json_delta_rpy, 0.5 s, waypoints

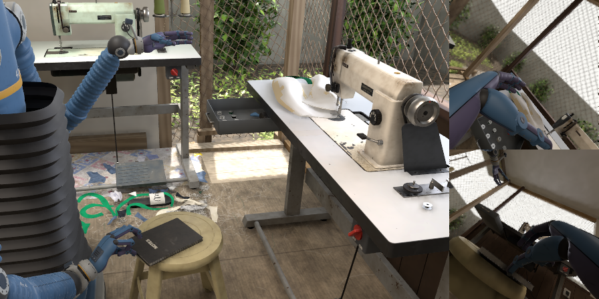R 409 -188 471, 81 47 -34, 29 17 94, 47, tips 15 10 144, 24 72 142, 6 72 142, -9 31 70. L 630 338 989, 83 -55 6, -55 -83 -3, 116, tips 15 27 139, 23 -111 142, 6 -111 142, -11 -111 137. Camera 417 -1347 1345, 20 88 -43, 98 -21 3

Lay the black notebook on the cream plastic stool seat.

{"right": {"position": {"x": 48.2, "y": 27.6, "z": 0.7}, "rotation": {"roll": 0.0, "pitch": -0.1, "yaw": 0.0}, "thumb": {"thumb_x": -1.0, "thumb_y": 0.9, "thumb_z": 0.0}, "middle": {"middle_x": -0.2, "middle_y": 0.6, "middle_z": -0.1}, "ring": {"ring_x": 0.0, "ring_y": -0.1, "ring_z": -0.1}}, "left": {"position": {"x": -0.5, "y": 0.9, "z": 0.1}}}
